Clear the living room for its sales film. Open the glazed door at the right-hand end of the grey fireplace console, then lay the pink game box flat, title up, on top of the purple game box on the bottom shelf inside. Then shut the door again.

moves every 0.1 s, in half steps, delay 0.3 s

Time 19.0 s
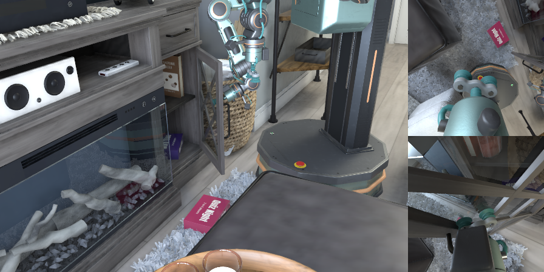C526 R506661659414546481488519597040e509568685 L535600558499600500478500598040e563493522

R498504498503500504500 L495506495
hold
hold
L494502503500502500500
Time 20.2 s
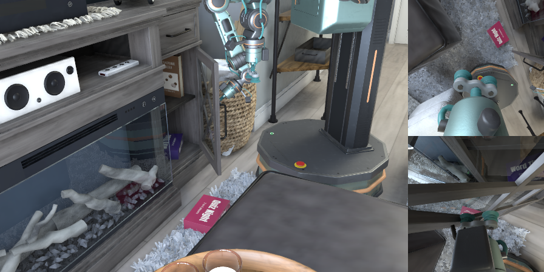C526 R506661657424559475490528596040e506559681 L535600558499600500478500598040e563493522

R477504498500510500500
R477504498500510500500
R479502498500510500500
R481502497500508500500
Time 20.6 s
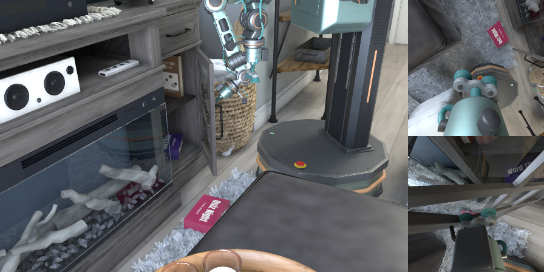C526 R502661657422559481497527596040e505561690 L535601557499600500478500597040e563493522

R483504497500508500500
R485504497500508500500
R486504499500506500500
R486504499500506500500
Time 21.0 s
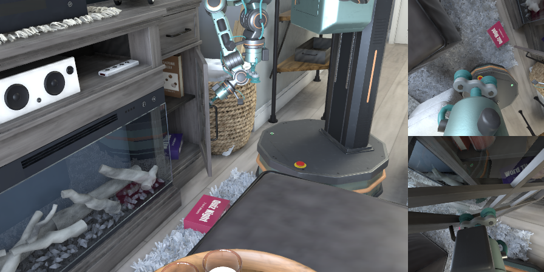C526 R497660656421559486504527596040e506564697 L535601557499600500478500597040e563493522

R487504498
R492504499500504500500
R502504502
R515504503
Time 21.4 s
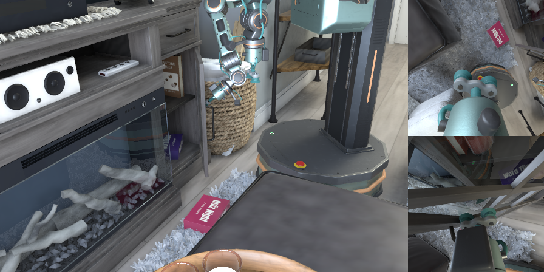C526 R494660656420559491509527596040e507567702 L535601557499600500478500597040e563493522

R525502504
R529500503
R525500504
R519504505
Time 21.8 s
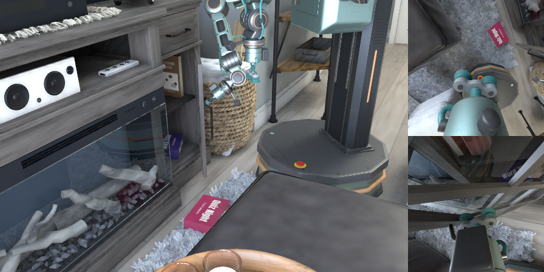C526 R495660656420559492511527596040e507568703 L535601557499600500478500597040e563493522

R511504502
hold
hold
hold
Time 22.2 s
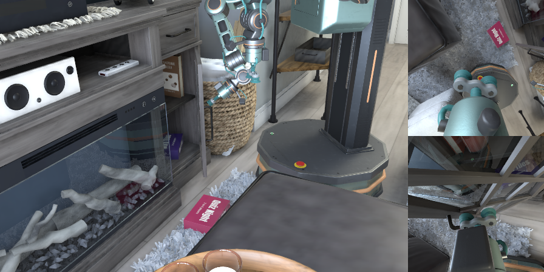C526 R501659657420559492511527596040e508569704 L535601557499600500478500597040e563493522

R509506496497498496500
R523508490495494495500
R541510478490490490500
R555512468487486484500
R558512453486484478500
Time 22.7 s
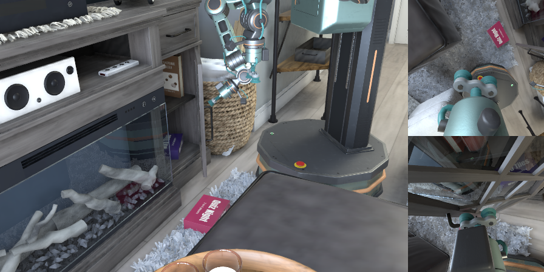C526 R502659657420560491510528595040e508569704 L535601557499600500478500597040e563493522

R550514438485482472500
R526514420488484470500e495476464
R499510405494488469500e498492500
R479504398502494469500e503512516
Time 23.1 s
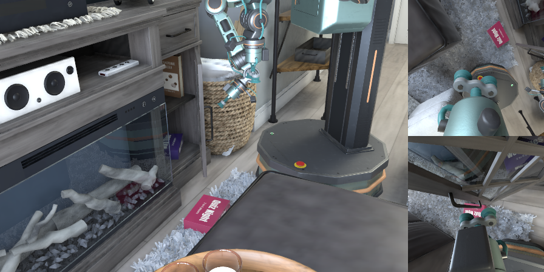C526 R513660650429567478505536593040e506565694 L535601557499600500478500597040e563493522

R465494399507500470500e506516499
R459484400513508473500e509510460
R462478401518514476500
R473472407522520478500
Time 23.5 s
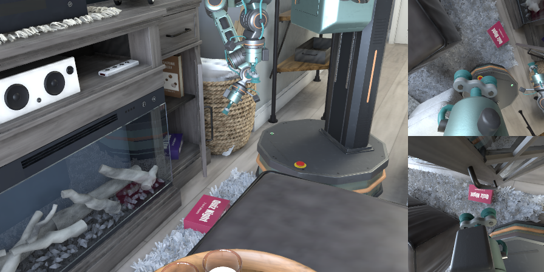C526 R515662631448579469505539592040e506564690 L535601557499600500478500597040e563493522

R482464412525524479500
R495464426523524484500
R506468442520520488500
R507478460513514494500
